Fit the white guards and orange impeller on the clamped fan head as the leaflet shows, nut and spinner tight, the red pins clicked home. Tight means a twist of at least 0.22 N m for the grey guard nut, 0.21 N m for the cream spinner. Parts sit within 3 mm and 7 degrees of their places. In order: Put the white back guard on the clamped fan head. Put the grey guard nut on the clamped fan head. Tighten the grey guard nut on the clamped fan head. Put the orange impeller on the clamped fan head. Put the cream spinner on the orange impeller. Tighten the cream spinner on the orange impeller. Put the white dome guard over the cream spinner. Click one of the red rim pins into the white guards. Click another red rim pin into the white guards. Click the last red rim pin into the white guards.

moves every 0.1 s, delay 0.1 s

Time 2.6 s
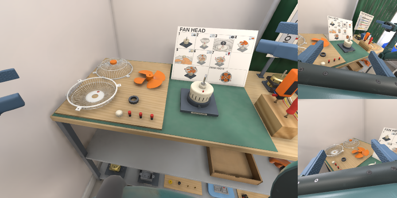C542 R557520324433507574573492567110e597591275 L437534300577508564564492424110e394599235 E487542

hold
B502498495
B507494483
B514488467
B520482452
B525478440
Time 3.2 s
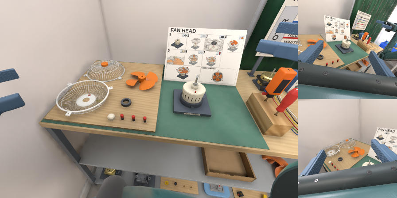C542 R557520324433507574574492567110e595591276 L438534300577508564564492424110e393599232 E487542

B528475432
B529474430
B528474432
B525477439
B521481448
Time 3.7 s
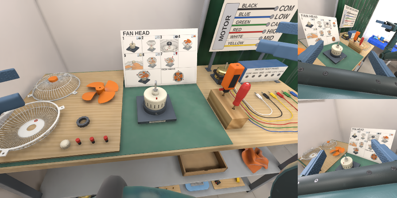C542 R557520323433507574573492567110e594591275 L438534300577508564564492424110e392599231 E487542

B515487462
B508493479
hold
hold
hold
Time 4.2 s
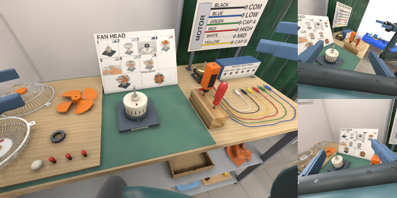C542 R557520324433507574573492568110e597591275 L438534300577508564564492424110e394599236 E487542

hold
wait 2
E501500
E517501
E545503
E579505
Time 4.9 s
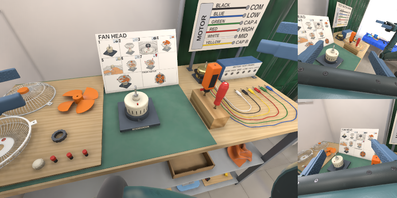C542 R558520323434507575574492566110e597591274 L438534301578508563563492423110e394599237 E488542

E604507
E611508
E597507
E566505
hold
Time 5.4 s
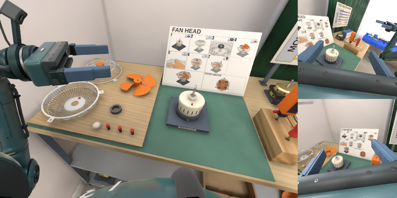C544 R595519282477507597597492524110e607590221 L479534319598508519520492402110e410599283 E516544

hold
hold
hold
hold
hold
L500496509499497507460
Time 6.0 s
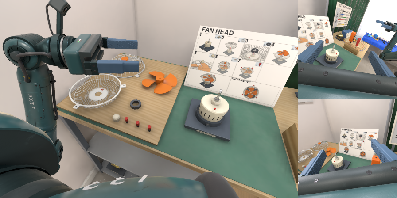C545 R601519270489507599599492512110e605590208 L490533320599508507508492401110e417598293 E523545

L500492520497493515460
L498492530495488523460
L495497536494484529460e472430544
L490508537493481532460e479433534
L485521535493480533460e489445524
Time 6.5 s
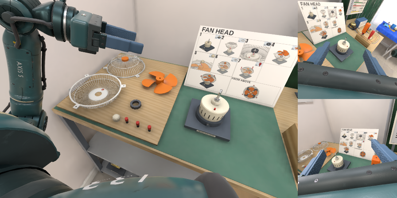C545 R601519270489507599599492512110e605590207 L490531332590539521526492404077e406576310 E523545

L480535532494479533468e490458513
L477545528495479531500e489466505
L475551524495480528500e486474499
L475553520496481526500e491482499
L475554516497483523500e494491498
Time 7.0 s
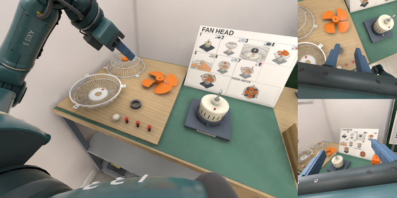C545 R601519270489507599599492512110e605590208 L479550348541582540561508421036e399554317 E523545

L477554512498485521500e497498499
L478554510498487519500e500502500
L479553509499487518500e503507501
L479553507499488516500e505513500
L480551506499489515500
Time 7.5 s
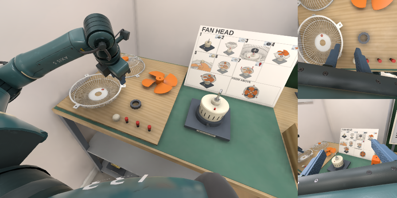C545 R601519270489507599599492512110e605590207 L466579355496590542573532439036e399553316 E523545

L483541504500491512500
L489528503500494508500
L494514501
hold
L500500500500500501500
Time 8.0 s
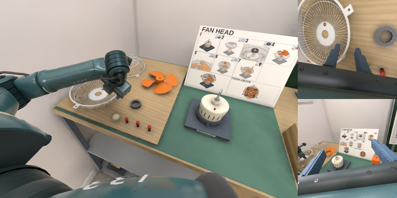C545 R601519270489507599599492512110e605590207 L459598357474588540574545449036e401559316 E523545

hold
L501500500500500500500
L500502500
L497509502
L494517505
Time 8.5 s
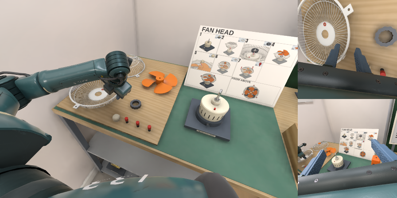C545 R601519270489507599599492512110e605590208 L459598357473588540573545449036e401559316 E523545

L492524508
L491527510500500501500
L492522509
L496514506
L498506503
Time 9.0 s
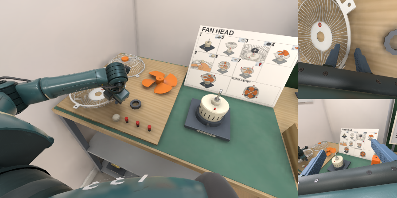C545 R601519270489507599599492512110e605590207 L455609361472588539573546449036e399561314 E523545

hold
hold
L500500500500500500464
hold
hold
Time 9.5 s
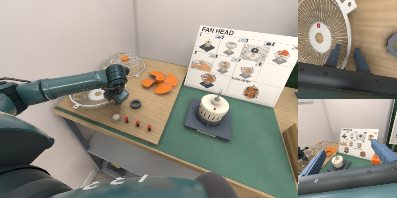C545 R601519270489507599599492512110e605590207 L454611362472588540573546449030e399562314 E523545

hold
hold
hold
hold
hold
L500489500500501500500
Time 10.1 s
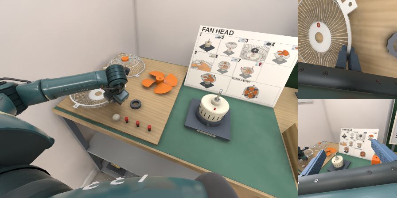C545 R601519270489507599599492512110e605590207 L455611362472588539573546449006e399562314 E523545

L502478500500502500500
L507471500501507500500
L513472499501513500500
L516479498500517500500
L518486499500518501500
